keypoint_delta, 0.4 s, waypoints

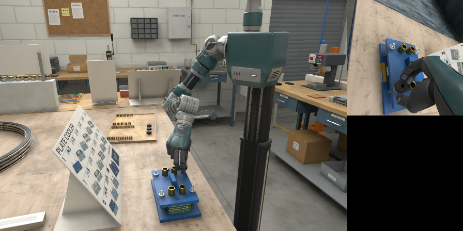R 31 455 790, 0 100 -3, -35 -2 -94, 27, tips 14 29 124, 24 71 125, 7 69 125, -10 40 59, -22 40 54. Base. Camera 545, 0 32 95, 100 0 0

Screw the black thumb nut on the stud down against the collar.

R498499498480501498519500501t501502499i500498500m499501500r500500500l500500500 B500500500
